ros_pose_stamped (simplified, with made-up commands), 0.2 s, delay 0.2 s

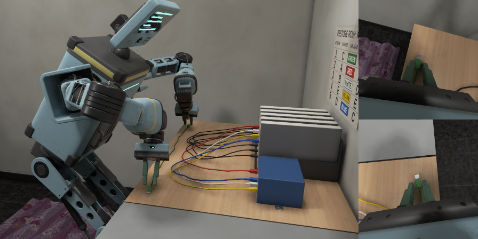R 367 -331 29, 10 -56 -82, -98 -18 0, 22. L 338 371 28, -2 58 -82, 100 3 0, 22. Base. Camera 684 -1249 509, -23 94 -27, 97 24 1
right_pose: {position: {x: 0.3667, y: -0.3308, z: 0.0285}, orientation: {x: 0.732, y: -0.612, z: 0.228, w: 0.192}}
right_gripper: {position: 0.0218}
left_pose: {position: {x: 0.3380, y: 0.3707, z: 0.0282}, orientation: {x: -0.665, y: -0.683, z: -0.210, w: 0.218}}
left_gripper: {position: 0.0218}
base: {forward: 0.0000, left: 0.0000, turn_left: 0.000}

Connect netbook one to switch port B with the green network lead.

right_pose: {position: {x: 0.3679, y: -0.3328, z: 0.0147}, orientation: {x: 0.733, y: -0.612, z: 0.228, w: 0.191}}
left_pose: {position: {x: 0.3378, y: 0.3725, z: 0.0142}, orientation: {x: -0.665, y: -0.683, z: -0.211, w: 0.218}}
base: {forward: 0.0002, left: 0.0000, turn_left: 0.000}
